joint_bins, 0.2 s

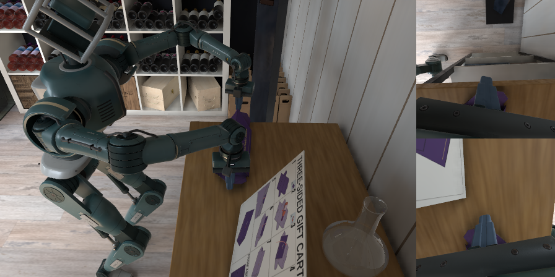R joints 105 27 -114 75 -75 80 -57, 553 -175 52, 0 -5 -100, -98 -19 1, 0. L joints 101 41 -107 79 -82 84 -62, 543 267 52, 0 4 -100, 99 -15 -1, 0. Torso joints 319. Base. Camera 608 -881 834, -13 76 -64, 99 16 -1

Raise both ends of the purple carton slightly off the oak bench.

133 126 131 127 131 134 129 0 136 125 125 128 134 132 130 9 127 128 128 128
